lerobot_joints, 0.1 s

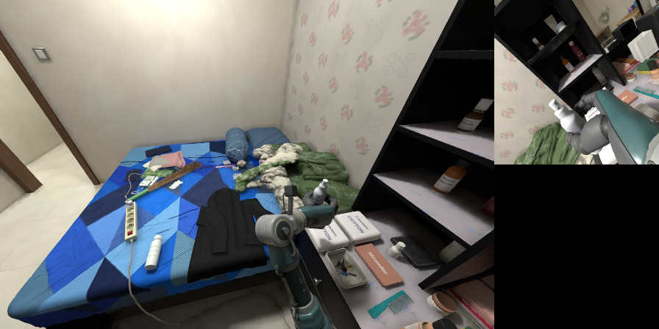R joints 8 9 -8 130 -69 -99 127, 448 -349 501, 79 -58 -23, -59 -80 -1, 31, tips 16 25 124, 23 72 124, 6 70 126, -10 43 56, -22 42 51. Torso joints 606. Base. Head -15 34. Camera 137 -27 886, 80 -21 -56, -26 -97 0
{"j1.pos": 8.0, "j2.pos": 8.7, "j3.pos": -8.2, "j4.pos": 130.1, "j5.pos": -69.4, "j6.pos": -98.5, "j7.pos": 127.1, "grip.pos": 33, "thumb_x.pos": 15.7, "thumb_y.pos": 24.7, "thumb_z.pos": 124.2, "index_x.pos": 22.6, "index_y.pos": 71.8, "index_z.pos": 124.4, "middle_x.pos": 6.3, "middle_y.pos": 70.4, "middle_z.pos": 125.6, "ring_x.pos": -10.0, "ring_y.pos": 42.6, "ring_z.pos": 55.6, "little_x.pos": -22.0, "little_y.pos": 41.9, "little_z.pos": 50.9, "t1.pos": 605.7, "forward.pos": 0.0, "left.pos": 0.0, "turn_left.pos": 0.0, "pan.pos": -15.0, "tilt.pos": 34.0}

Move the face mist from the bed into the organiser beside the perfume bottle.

{"j1.pos": 8.1, "j2.pos": 8.7, "j3.pos": -8.2, "j4.pos": 130.1, "j5.pos": -69.5, "j6.pos": -98.6, "j7.pos": 127.1, "grip.pos": 17, "thumb_x.pos": 17.5, "thumb_y.pos": 55.9, "thumb_z.pos": 113.1, "index_x.pos": 22.3, "index_y.pos": 61.8, "index_z.pos": 122.0, "middle_x.pos": 5.3, "middle_y.pos": 48.1, "middle_z.pos": 116.2, "ring_x.pos": -10.1, "ring_y.pos": 42.8, "ring_z.pos": 55.3, "little_x.pos": -21.3, "little_y.pos": 41.1, "little_z.pos": 50.9, "t1.pos": 605.8, "forward.pos": -17.9, "left.pos": 11.1, "turn_left.pos": -6.7, "pan.pos": -15.0, "tilt.pos": 34.0}
